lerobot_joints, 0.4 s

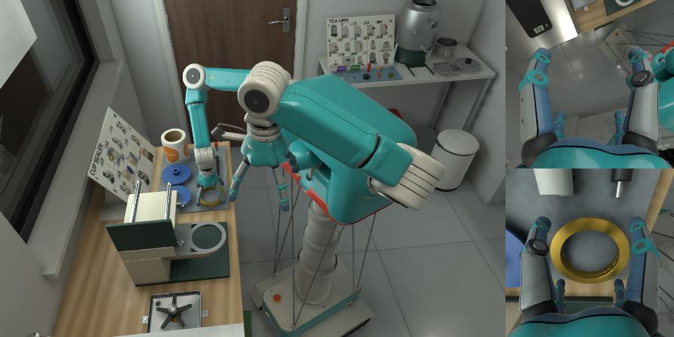R joints 70 67 -115 114 63 -44 -39, 328 -343 33, 0 0 -100, -36 93 0, 126, tips 0 -73 123, 72 0 123, 0 72 123, -72 0 123. L joints 134 60 -88 74 -49 116 -41, 398 226 651, 0 0 -100, 0 -100 0, 126, tips 0 73 123, 73 0 123, 0 -73 123, -73 0 123. Torso joints 532. Base. Camera 659 670 1190, -33 -63 -70, -87 49 -3
{"right_j1.pos": 69.6, "right_j2.pos": 67.4, "right_j3.pos": -114.5, "right_j4.pos": 114.1, "right_j5.pos": 63.5, "right_j6.pos": -44.2, "right_j7.pos": -39.1, "right_grip.pos": 100, "right_thumb_x.pos": 0.0, "right_thumb_y.pos": -72.6, "right_thumb_z.pos": 123.2, "right_index_x.pos": 72.4, "right_index_y.pos": 0.0, "right_index_z.pos": 123.3, "right_middle_x.pos": 0.0, "right_middle_y.pos": 72.4, "right_middle_z.pos": 123.3, "right_ring_x.pos": -72.4, "right_ring_y.pos": 0.0, "right_ring_z.pos": 123.3, "left_j1.pos": 133.9, "left_j2.pos": 59.7, "left_j3.pos": -87.6, "left_j4.pos": 74.2, "left_j5.pos": -49.2, "left_j6.pos": 115.6, "left_j7.pos": -40.7, "left_grip.pos": 100, "left_thumb_x.pos": 0.0, "left_thumb_y.pos": 72.7, "left_thumb_z.pos": 123.1, "left_index_x.pos": 72.8, "left_index_y.pos": 0.0, "left_index_z.pos": 123.1, "left_middle_x.pos": 0.0, "left_middle_y.pos": -72.8, "left_middle_z.pos": 123.1, "left_ring_x.pos": -72.8, "left_ring_y.pos": 0.0, "left_ring_z.pos": 123.1, "t1.pos": 531.7, "forward.pos": 0.0, "left.pos": 0.0, "turn_left.pos": 0.0}

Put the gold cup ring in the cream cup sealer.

{"right_j1.pos": 69.1, "right_j2.pos": 67.1, "right_j3.pos": -114.5, "right_j4.pos": 113.7, "right_j5.pos": 62.9, "right_j6.pos": -44.1, "right_j7.pos": -38.7, "right_grip.pos": 100, "right_thumb_x.pos": 0.0, "right_thumb_y.pos": -72.5, "right_thumb_z.pos": 123.2, "right_index_x.pos": 72.3, "right_index_y.pos": 0.0, "right_index_z.pos": 123.3, "right_middle_x.pos": 0.0, "right_middle_y.pos": 72.3, "right_middle_z.pos": 123.3, "right_ring_x.pos": -72.3, "right_ring_y.pos": 0.0, "right_ring_z.pos": 123.3, "left_j1.pos": 133.9, "left_j2.pos": 59.7, "left_j3.pos": -87.6, "left_j4.pos": 74.2, "left_j5.pos": -49.2, "left_j6.pos": 115.6, "left_j7.pos": -40.7, "left_grip.pos": 100, "left_thumb_x.pos": 0.0, "left_thumb_y.pos": 72.7, "left_thumb_z.pos": 123.1, "left_index_x.pos": 72.8, "left_index_y.pos": 0.0, "left_index_z.pos": 123.1, "left_middle_x.pos": 0.0, "left_middle_y.pos": -72.8, "left_middle_z.pos": 123.1, "left_ring_x.pos": -72.8, "left_ring_y.pos": 0.0, "left_ring_z.pos": 123.1, "t1.pos": 531.7, "forward.pos": 0.0, "left.pos": 0.0, "turn_left.pos": 0.0}
